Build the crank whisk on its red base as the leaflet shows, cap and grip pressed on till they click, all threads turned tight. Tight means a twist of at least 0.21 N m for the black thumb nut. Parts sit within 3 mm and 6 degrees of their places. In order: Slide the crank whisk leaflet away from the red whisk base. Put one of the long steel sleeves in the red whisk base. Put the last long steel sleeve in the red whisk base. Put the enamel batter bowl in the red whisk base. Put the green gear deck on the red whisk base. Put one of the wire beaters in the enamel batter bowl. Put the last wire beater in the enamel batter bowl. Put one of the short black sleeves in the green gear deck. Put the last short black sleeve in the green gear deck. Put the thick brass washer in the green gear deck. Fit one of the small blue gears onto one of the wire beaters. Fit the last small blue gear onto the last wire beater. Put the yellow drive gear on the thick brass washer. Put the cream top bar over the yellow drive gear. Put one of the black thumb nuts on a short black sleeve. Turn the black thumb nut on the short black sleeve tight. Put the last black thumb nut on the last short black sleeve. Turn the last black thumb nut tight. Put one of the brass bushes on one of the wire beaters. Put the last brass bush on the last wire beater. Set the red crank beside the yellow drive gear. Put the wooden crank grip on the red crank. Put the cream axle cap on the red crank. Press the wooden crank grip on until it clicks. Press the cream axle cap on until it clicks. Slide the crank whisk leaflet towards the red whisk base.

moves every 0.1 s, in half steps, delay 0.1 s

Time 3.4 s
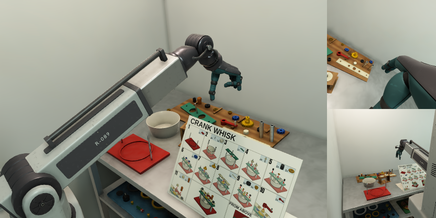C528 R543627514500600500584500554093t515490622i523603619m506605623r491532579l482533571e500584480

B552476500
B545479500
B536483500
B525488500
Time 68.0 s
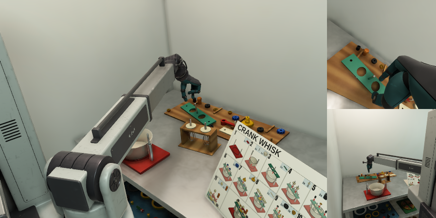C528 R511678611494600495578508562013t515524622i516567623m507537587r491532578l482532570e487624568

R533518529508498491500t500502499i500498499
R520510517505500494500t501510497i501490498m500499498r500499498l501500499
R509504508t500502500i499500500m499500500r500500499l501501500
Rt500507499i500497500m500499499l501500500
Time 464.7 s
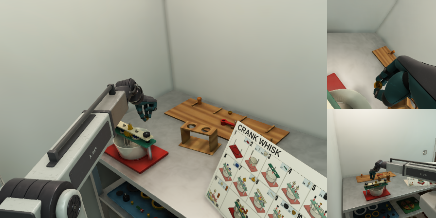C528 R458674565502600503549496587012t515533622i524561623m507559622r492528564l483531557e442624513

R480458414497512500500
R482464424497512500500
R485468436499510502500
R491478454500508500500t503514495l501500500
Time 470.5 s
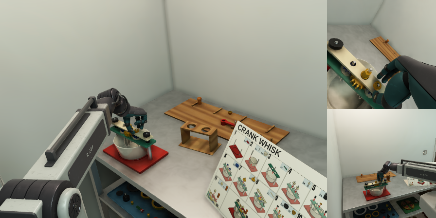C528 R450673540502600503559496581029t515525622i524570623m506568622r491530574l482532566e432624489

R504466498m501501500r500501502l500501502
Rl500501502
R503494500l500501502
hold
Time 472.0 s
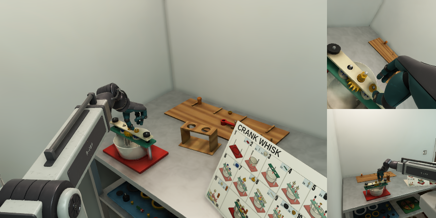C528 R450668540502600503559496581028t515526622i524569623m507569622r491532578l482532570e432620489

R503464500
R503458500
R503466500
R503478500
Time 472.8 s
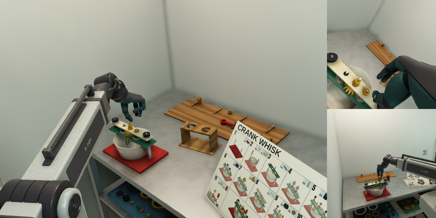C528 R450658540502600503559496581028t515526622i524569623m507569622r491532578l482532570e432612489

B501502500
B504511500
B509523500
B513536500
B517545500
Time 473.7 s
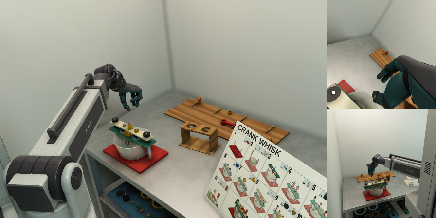C528 R444658568502600503559496581028t515526622i524569623m507569622r491532578l482532570e426612517

B519552500
B517544500
B513534500
B508522500
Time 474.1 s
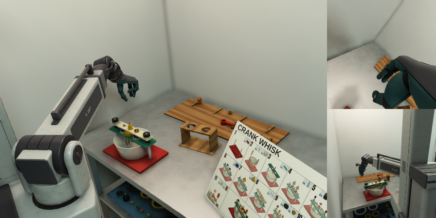C528 R439658591502600503559497581028t515526622i524569623m507569622r491532578l482532570e421612540

hold
hold
hold
hold
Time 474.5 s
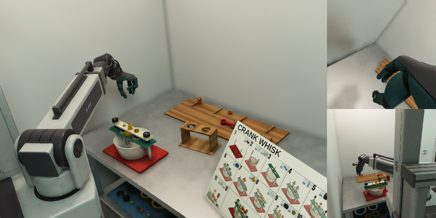C528 R438658597502600503559496581028t515526622i524569623m507569622r491532578l482532570e420612545

hold
hold
hold
hold
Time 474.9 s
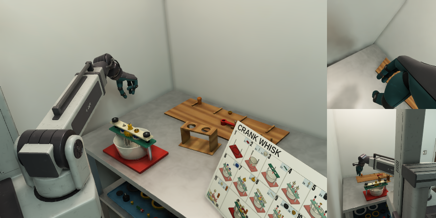C528 R438658597502600503559496581028t515526622i524569623m507569622r491532578l482532570e420612546

R522506502500502500500t500499500i500502500m500501500
R545512506500504500500
R568518509500506500500
R585524510500506500500
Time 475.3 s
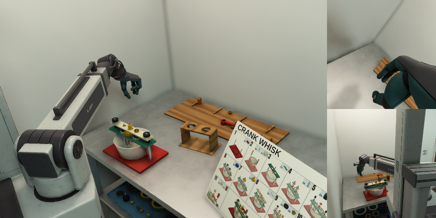C528 R444660598502600503561497579030t515525622i524570623m507570622r491532578l482532570e423613547

R595526510500508500500
R599528511500508500500
R601528513500508500500
R601528513501508498500
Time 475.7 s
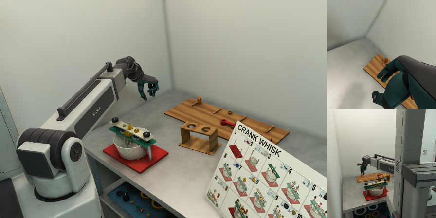C528 R463666600502600502565497576031t515525622i524571623m507570622r491532578l482532570e438617551

R601530513501508498500
R601530513501510498500
R601528513500510500500
R602528511500508500500
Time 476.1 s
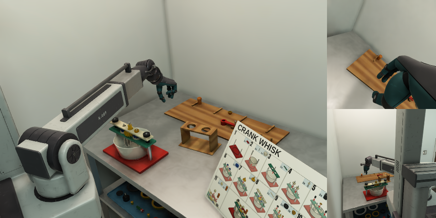C528 R485672603502600502570497572031t515525622i524571623m507570622r491532578l482532570e455622556

R602528511501508498500
R599528511501510498500
R599528511501510498500
R601528513501508498500
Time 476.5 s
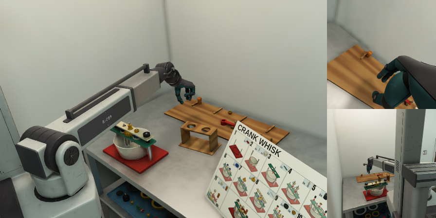C528 R506678606502600502574497567031t515525622i524571623m507570622r491532578l482532570e472627561

R599530511500508500500
R599530511500508500500
R601528513501508498500
R601528513501508498500
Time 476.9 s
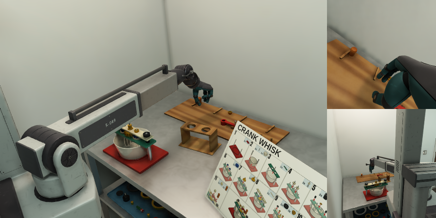C528 R527685609502600502578497563031t515525622i524571623m507570622r491532578l482532570e491633567

R599528511500510497500
R596528512498510499500
R588524510500508500500
R573520508501506498500
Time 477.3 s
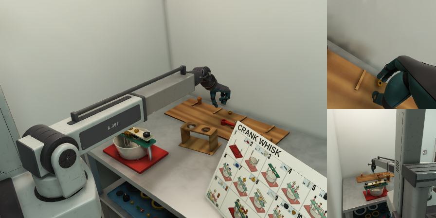C528 R548691612502600501582497557031t515525622i524571623m507570622r491532578l482532570e509639572

R553514505501504498500
R532508503
R516504500
hold
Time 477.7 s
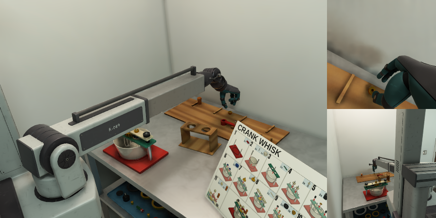C528 R558694614503600502583497555031t515525622i524571623m507570622r491532578l482532570e519642575

hold
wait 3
R498498499
hold
hold
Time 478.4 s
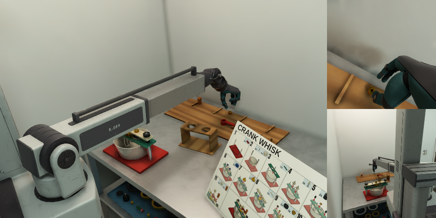C528 R558694614503600502583497555031t515525622i524571623m507570622r491532578l482532570e519642575

R501498498
hold
R501500498
R501512496500502500500
R502524494
R502534494
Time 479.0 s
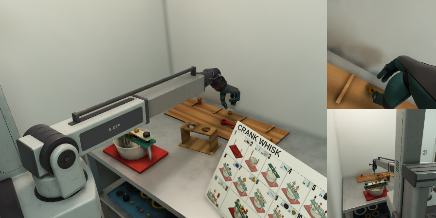C528 R558695613503600502583497555031t515525622i524571623m507570622r491532578l482532570e519643575

R504538495
R503530497
R503518497
R501506498
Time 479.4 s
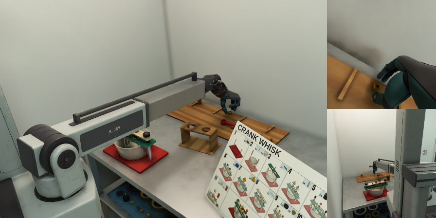C528 R558702613503600502584497555031t515525622i524571623m507570622r491532578l482532570e519649574

hold
hold
hold
R501500498t500503500i500496500m500497500
Rt500505500i500494500m500496500
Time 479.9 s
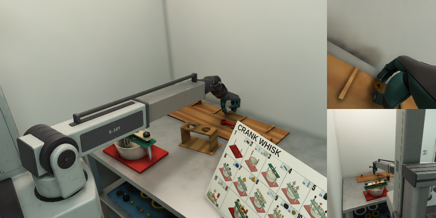C528 R558703613503600502584496555031t515525622i524571623m507570622r491532578l482532570e519650574

Ri500494500
Rt500504500i500494499m500496500
Rt500504500i500494499m500496500
Rt500504500i500495499m500496500
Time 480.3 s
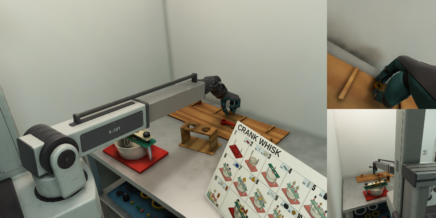C528 R558703613503600502584496555019t515530622i524563623m507565622r491532578l482532570e519650574

Rt500504500m500496500
Rt500499500i500503500m500496500
Rt500502499i500502500m499500500
Rt501508497i499499500m499498499r500499498l501500499
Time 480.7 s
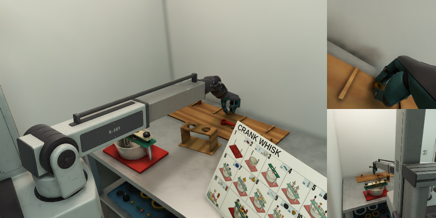C528 R558703613503600502584496555016t515531622i524562622m507562623r491532578l482532570e519650574

Rt501512496i499496499m499497498r500499496l501499496
Rt500506499i500498500m500497499
Rt500505499i500498500m500496499r500499496l501499496
Rt500506498i500497499m500495498r500499496l501500496
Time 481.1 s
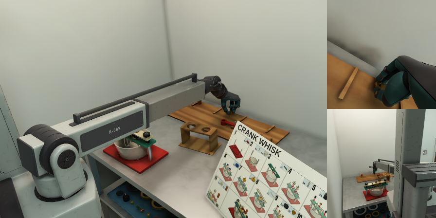C528 R558703613503600502584496555014t515534621i524562623m506563623r492531575l482531566e519650574

Rt500507498r500499496l502500496
Rt500508498i499496499m500494498r500499496l501500496
Rr500499496l501500496
R497492497r500499496l500500496
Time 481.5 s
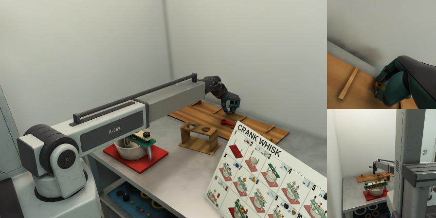C528 R558703613503600502584496555013t515534622i524561622m506562623r492530571l484531562e519650574

R493478496t500509497r500499496
R473470496r500499496l500500498
R443472494r500500496
R420476494
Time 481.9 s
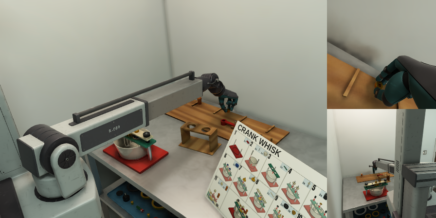C528 R554699612503600502584496555013t515534622i523561622m506562623r492528567l483531558e517647574

R411476492
R408474492i499496499r500500497
R408474492t501510496i499495499m500493497
R415476493t501512496
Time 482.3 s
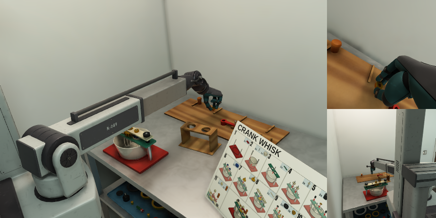C528 R534694611503600502584496555013t515534622i523561622m506562623r492529565l483531557e499642571

R427480494i499494499m500492497l501500500
R444484496t500510497i499495499m500493498
R464488496t500508497i500496499m500494498
R481494498i500497499m500495498
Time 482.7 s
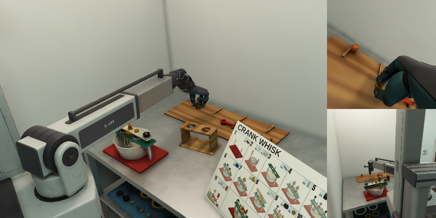C528 R520690610503600502584496555013t515533622i523560622m506562623r492528564l483531556e485638569

hold
hold
hold
R501498498
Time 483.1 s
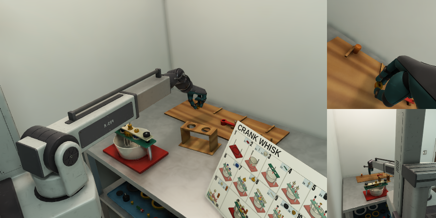C528 R518689610503600502584496555013t515533622i524561622m507562623r492528564l483531556e482638569

B501493500
B502481500
B504467500
B505456500
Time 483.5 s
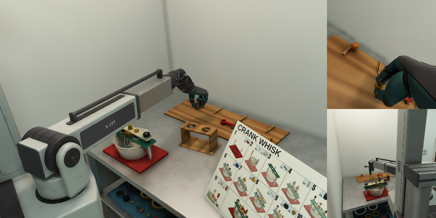C528 R521689606503600502584496555013t515534622i524561622m507562623r492528564l483531556e485637566

B506447500
B506441500
B507438501
B507438501
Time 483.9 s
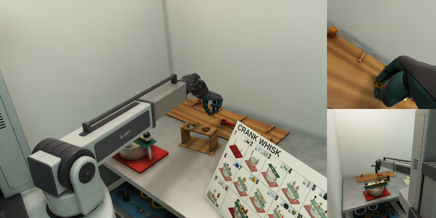C528 R536689587503600502584496555013t515534622i524561622m507562623r492528564l483531556e499637549

B507441500
B506448500
B505457500
B503469500
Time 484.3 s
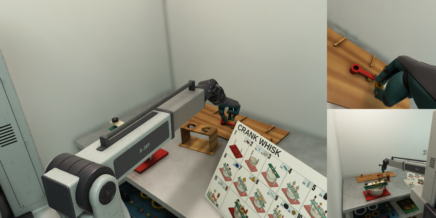C528 R551689569503600502584497555013t514534622i524561622m507562623r492528564l483531556e514637530

B502482500
Rt502508497m499494497l500500501
hold
hold
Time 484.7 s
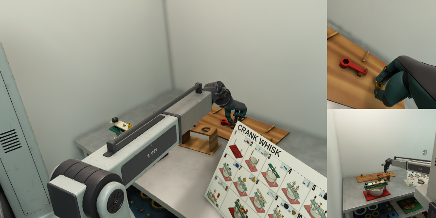C528 R555689564503600502584497555013t515533622i524561622m506562623r492528564l483531556e520637523

hold
hold
R484490500500498500500
R465482505500496500500t500508498
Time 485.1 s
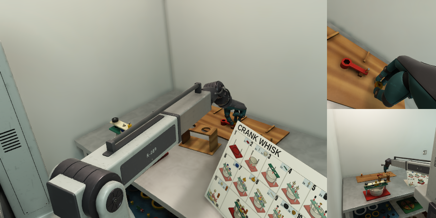C528 R555689564503600502584496555013t516533621i524561622m506561622r492529564l483531557e520637523

R441472509500494500500
R426464511500494500500
R414460510500494500500
R411460510500492500500
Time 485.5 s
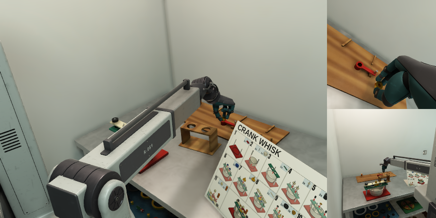C528 R541683566503600502581496558013t516533622i524561622m506561622r492529564l483531557e510633523

R407462509500492503500
R407464509500492503500t499510497i499496499m501495498
R408464505499490502500t499511496i499495499m501494498
R408468502500490500500t500513496i498494499
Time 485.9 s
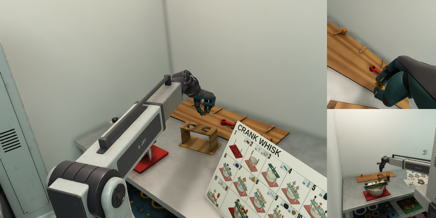C528 R521674568503600502578496563013t515533622i524561622m506561622r492529564l483531557e493626523

R405470499502492501500
R404470497500492503500m499493497
R406474495499492502500
R405478492499492502500
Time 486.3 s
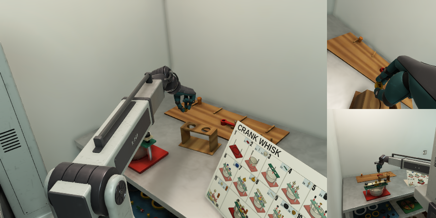C528 R500668568503600502573496568012t514534622i523560622m506562622r492529564l483531557e477620521

R404480491500492500500
R404482488502492501500
R405484484500492503500
R404486481499492502500
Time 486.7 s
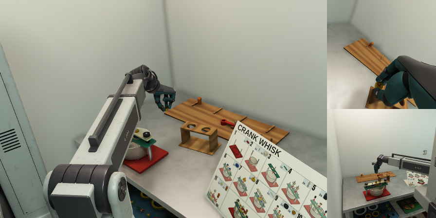C528 R478664566503600503569496572012t514534622i523560622m506561622r492529564l483531557e460617517

R406488479499490502500
R405492477499490502500
R405496474499492502500
R408498473499492502500
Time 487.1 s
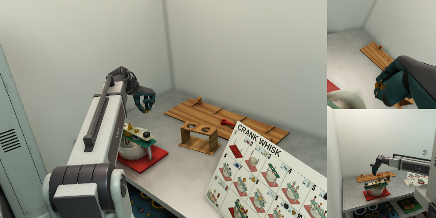C528 R457662561503600503564496576012t514534622i523560622m506561622r492529564l483531557e443615511

R418500474500492503500
R431500477500494503500
R451500483499496502500
R472498490
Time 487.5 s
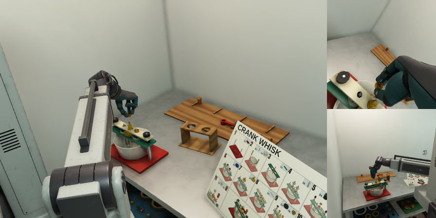C528 R440662555502600503561496579012t514534622i523560622m506561622r492529564l483531557e430615505

R491498495t502511496i500496499m500494498
R498500499t502509497i500497499m500495498
R503500500
hold
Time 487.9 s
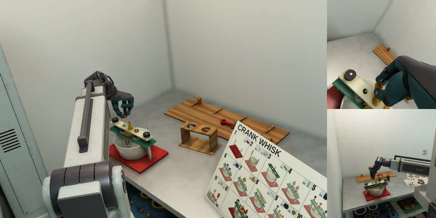C528 R437662555502600502560497580012t514533622i524560622m506562622r492529564l483531557e427614504

hold
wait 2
R504498501
hold
hold
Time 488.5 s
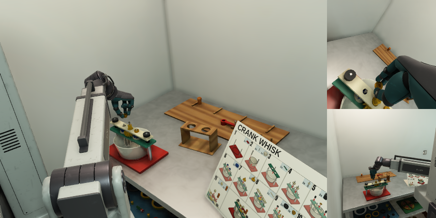C528 R437662555502600502560497580012t515533622i524560622m506561622r492529564l483531557e427614504

hold
R501502498
R500506500
R498508499
R498510499
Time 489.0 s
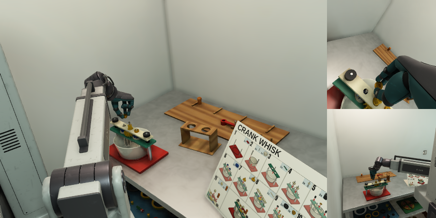C528 R437663555502600502560497580012t515533622i524560622m506561622r492529564l483531557e427615504

R498510499
R497510500
R497510500
R498510499
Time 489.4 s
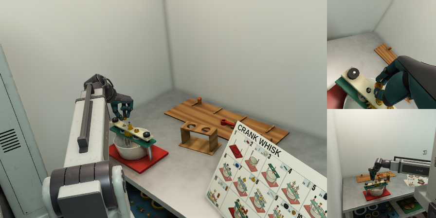C528 R436665555502600502560497580013t515533622i524560622m506561622r492529564l483531557e426617504

R498508499
R498508499
R498510499
R498510499
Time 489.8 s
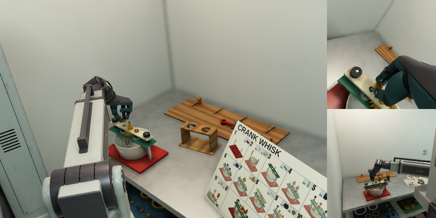C528 R435667555502600502560497580013t515533622i524560622m506561622r492529564l483531557e425618504

R498510499
R500508500
R503508500
R503508500
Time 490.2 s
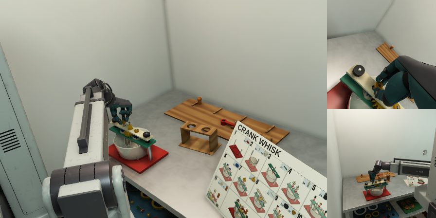C528 R434669555502600502560497580013t515533622i524560622m506561622r492529564l483531557e424620504

R503506500
R503504500
hold
R504502498
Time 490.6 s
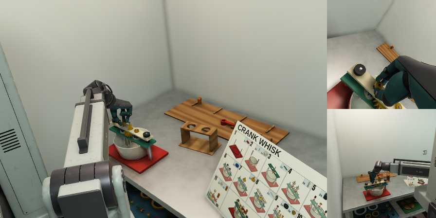C528 R434671555502600502560497580012t515533622i524560622m506561622r492529564l483531557e424622504

R504504498
R503506500
R504504501
R503504500
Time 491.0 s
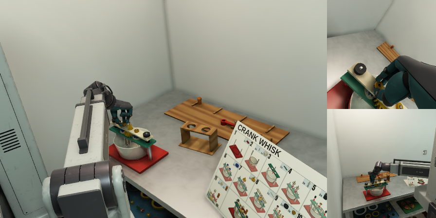C528 R434672555502600502560497580013t515533622i524560622m506561622r492529564l483531557e424622504

R503506500
R503506500
R503506500i499496499m500496499
R503498500t501511497i499495499m500495499
